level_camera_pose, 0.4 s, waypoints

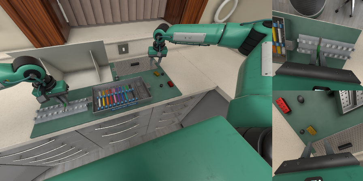R 132 408 578, 0 99 13, -100 0 -5, 42. L -363 420 269, -1 100 1, -95 0 -32, 8. Base. Camera 502, 0 77 63, 100 0 0
R533602395500599513400500495042 L409605317499600501405500468008 B500500500

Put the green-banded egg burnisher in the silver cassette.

R533602395499599512400500495042 L445603326500600500405500469000
